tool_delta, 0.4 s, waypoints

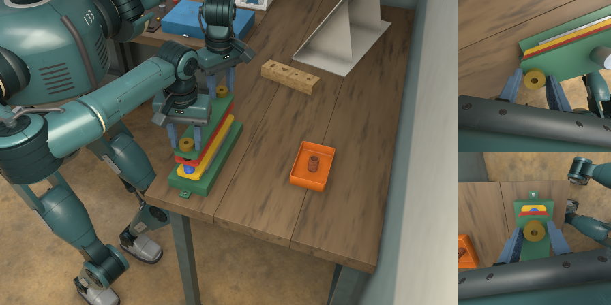R -103 624 661, -1 100 1, -99 -1 16, 42. L -29 624 852, -1 100 0, -81 -1 -58, 42. Base. Camera 765, -1 70 71, 100 2 0

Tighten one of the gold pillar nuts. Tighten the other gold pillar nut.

R500500500500500401500 L500500500500499401500 B500500500
